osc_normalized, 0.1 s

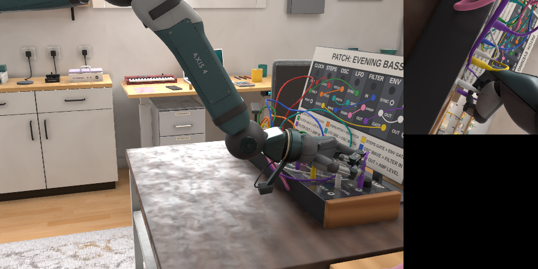R 673 -469 908, 29 -91 -29, 96 27 11, 0, tips 16 36 106, 19 53 109, 6 44 70. Camera -10 -821 1188, 61 75 -28, 78 -63 -1

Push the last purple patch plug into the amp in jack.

[0.001, 0.000, -0.016, 0.000, 0.000, 0.000, 1.00, 0.000, 0.000, 0.000, 0.000, 0.000, 0.000, 0.000, 0.000, 0.000]
